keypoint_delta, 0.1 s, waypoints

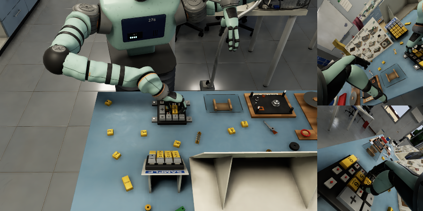R 61 739 677, 4 100 1, 100 -4 2, 17, tips 12 25 104, 18 54 105, 4 54 105. L 242 509 806, 0 100 0, -24 0 97, 81, tips 13 10 103, 18 -89 104, 3 -90 105. Base. Camera 1575, 0 72 69, 100 0 0

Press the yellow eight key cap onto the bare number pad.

R500504500514499500485500500t501510497i499494498m500497499 L500500500500500500500500500 B500500501
